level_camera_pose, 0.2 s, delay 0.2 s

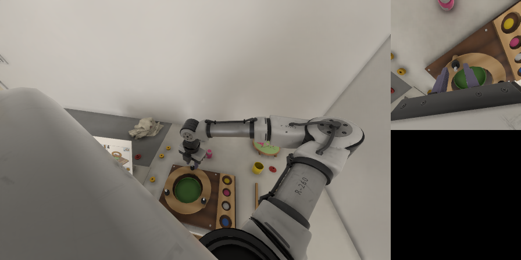R -14 543 347, 1 100 1, 83 0 -56, 36. Base. Camera 648, 0 68 73, 100 0 0
R496636337501600501583500444036 B500500500

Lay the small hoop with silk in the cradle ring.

R511629341499600495593499464039
